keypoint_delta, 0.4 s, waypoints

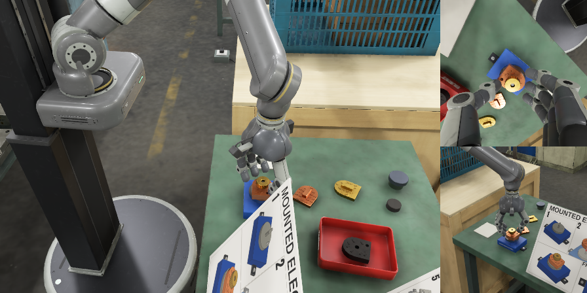R 95 679 652, -2 100 2, -53 -3 85, 48, tips 0 -37 176, 30 31 178, 0 34 178, -30 32 178. Base. Camera 1586, -1 66 75, 100 2 0

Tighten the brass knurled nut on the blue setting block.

R500492500505500492495500508t500495500i500509501m500507500r500509500 B500500500
